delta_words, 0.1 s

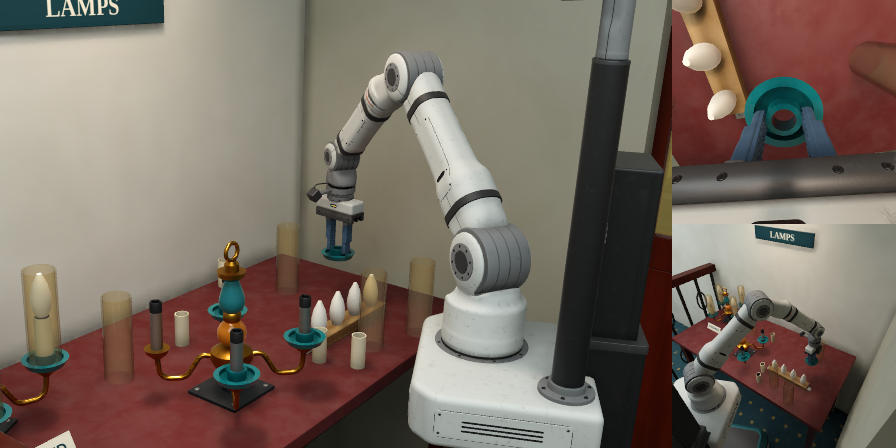R 31 656 1891, 0 100 0, -76 0 65, 35. Camera 809, 1 30 95, 100 -4 0

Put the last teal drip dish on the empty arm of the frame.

R left 30 up 20 near 41 tipaway 0 close 5
